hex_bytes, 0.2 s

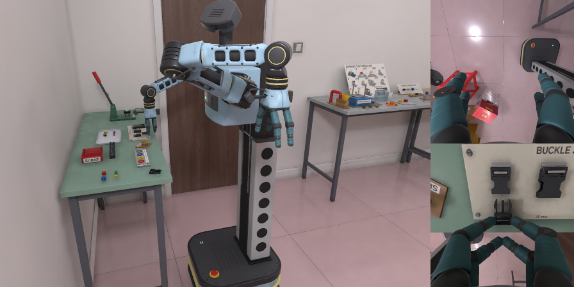R -356 558 1664, 1 100 0, -30 1 95, 22, tips 19 -18 130, 19 21 131, -19 6 127, -19 -6 126. L 166 294 845, 0 100 0, -29 0 96, 112, tips 19 66 131, 19 -66 131, -19 -66 131, -19 66 131. Base. Camera 590, 0 36 93, 100 0 0

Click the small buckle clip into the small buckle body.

800800800800800800EF6800800800800800800800800800800800800800800800800800800000800800800800800800800800800800800800800800800
